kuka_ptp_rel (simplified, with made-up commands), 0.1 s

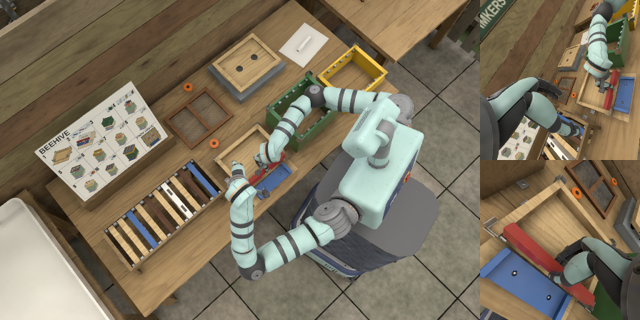R joints 91 9 -73 83 103 -116 147, 424 128 64, -43 12 -90, 85 -28 -44, 14, tips 12 25 104, 18 51 105, 4 53 105. L joints 57 77 11 114 150 -128 51, 427 301 382, 0 0 -100, -70 72 0, 66, tips 13 0 105, 18 -79 105, 4 -78 105. Torso joints 157. Base. Camera 183 637 1740, 19 -27 -94, -83 -56 -1

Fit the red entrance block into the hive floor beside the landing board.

R: PTP_REL {A1 0.01, A2 -0.04, A3 0.04, A4 -0.27, A5 0.04, A6 0.00, A7 -0.23}
R: GRIP(0.4)
L: GRIP(66.2)
